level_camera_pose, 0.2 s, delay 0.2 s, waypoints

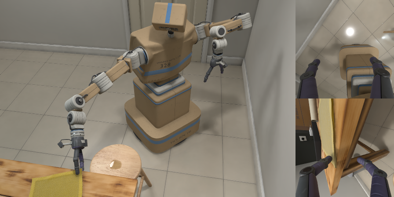R -334 979 628, 11 53 -84, -6 85 53, 65, tips 0 -41 146, 0 41 147. L 386 1040 1350, -1 100 1, -83 0 -56, 126, tips 0 75 146, 0 -74 147. Camera 1701, -3 67 74, 100 4 0
R416745407511553416494585553065t500500500i500500500 L596760587499600501417500444126t500500500i500500500

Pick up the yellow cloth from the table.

R419749406510553416494585553065 L596760587499600502417500444126
